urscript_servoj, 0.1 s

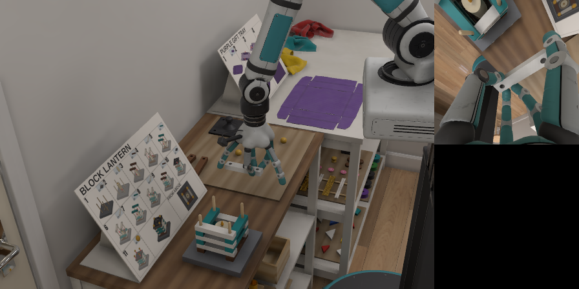R joints -20 34 126 -1 20 126, 443 137 183, 0 -1 -100, -25 -97 1, 20, tips 0 -20 147, 93 -31 143, 9 14 147, -11 14 146, -93 -31 143. Torso joints 865. Base. Camera 230 1394 1074, 21 -82 -54, -98 -22 -5
servoj([-0.3466, 0.5979, 2.1968, -0.0246, 0.3460, 2.1981])
rq_move(222)
set_thumb([0.000, -0.020, 0.147])
set_index([0.093, -0.031, 0.143])
set_middle([0.009, 0.014, 0.147])
set_ring([-0.011, 0.014, 0.146])
set_little([-0.093, -0.031, 0.143])
set_torso([0.865])
set_base([0.000, 0.000, 0.0000])

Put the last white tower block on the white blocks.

servoj([-0.4501, 0.6502, 2.0949, 0.0016, 0.3937, 2.2434])
rq_move(246)
set_thumb([0.000, -0.014, 0.143])
set_middle([0.008, 0.008, 0.145])
set_ring([-0.010, 0.011, 0.145])
